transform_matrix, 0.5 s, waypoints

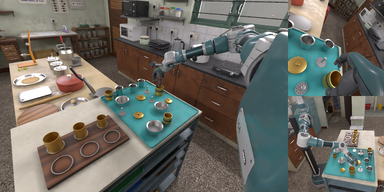R 461 -561 119, 0 1 -100, 71 -71 -1, 69, tips 15 5 124, 23 89 126, 7 88 126, -10 40 66, -22 39 59. Base. Camera 207 234 559, 33 -76 -56, -90 -43 5
matrix: 0.707 0.707 -0.004 0.461 0.707 -0.707 0.006 -0.561 0.001 -0.007 -1.000 0.119; gripper: 0.069; thumb: 0.015 0.005 0.124; index: 0.023 0.089 0.126; middle: 0.007 0.088 0.126; ring: -0.010 0.040 0.066; little: -0.022 0.039 0.059
base: 0.000 0.000 0.000

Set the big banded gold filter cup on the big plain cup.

matrix: 0.710 0.704 -0.005 0.449 0.704 -0.710 0.002 -0.594 -0.002 -0.005 -1.000 0.109; thumb: 0.016 0.004 0.124; middle: 0.006 0.089 0.126; little: -0.021 0.039 0.059
